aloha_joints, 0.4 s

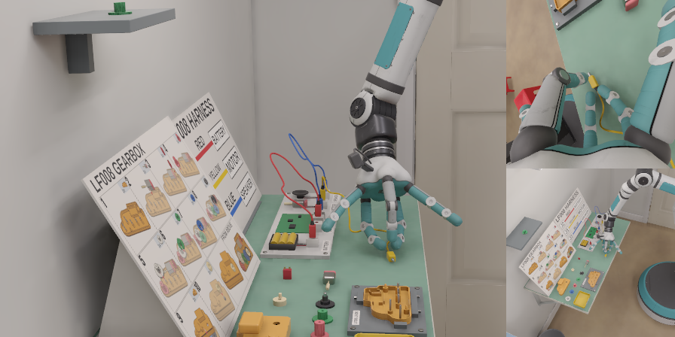R joints 6 64 93 64 45 34, 604 103 35, 6 63 -78, -8 -77 -63, 24, tips 0 -20 146, 112 -36 129, 12 16 147, -12 16 147, -112 -36 130. Torso joints 778. Camera 1033 1455 521, -14 -96 -24, -99 15 -4
[0.105, 1.109, 1.624, 1.115, 0.779, 0.599, 0.15, 0.000, -0.020, 0.146, 0.112, -0.036, 0.129, 0.012, 0.016, 0.147, -0.012, 0.016, 0.147, -0.112, -0.036, 0.130, 0.778]

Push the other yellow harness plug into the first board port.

[0.105, 1.138, 1.616, 1.153, 0.764, 0.577, 0.15, 0.000, -0.020, 0.146, 0.112, -0.037, 0.130, 0.012, 0.016, 0.147, -0.011, 0.015, 0.147, -0.113, -0.036, 0.129, 0.778]
